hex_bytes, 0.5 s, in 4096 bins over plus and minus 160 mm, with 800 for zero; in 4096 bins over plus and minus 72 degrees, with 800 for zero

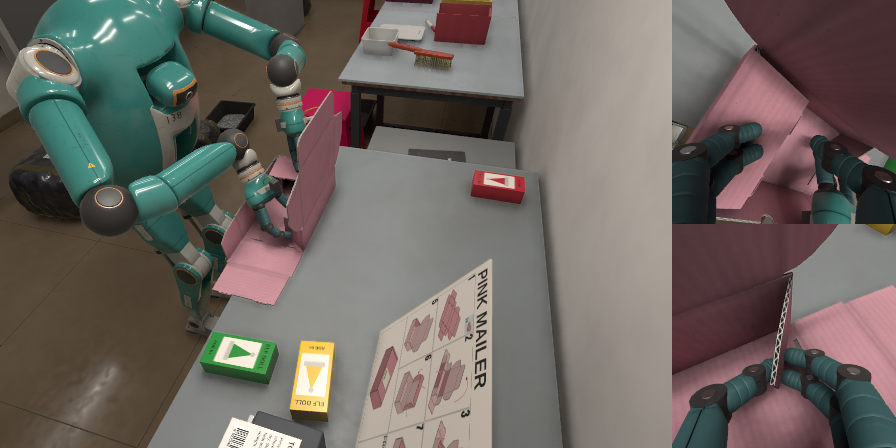R -140 701 684, 46 78 -42, -65 -3 -76, 2, tips 0 -13 145, 12 8 144, -12 4 145. L -104 626 832, 15 92 -37, 24 -40 -89, 45, tips 0 34 146, 12 -29 145, -12 -27 146. Base. Camera 726, -2 70 71, 100 3 0

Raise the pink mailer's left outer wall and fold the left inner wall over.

84E89562496A71584BA6780071280C80090781C80092E81A8008008008008008008208008008008007CF8028007AF7F6800800800
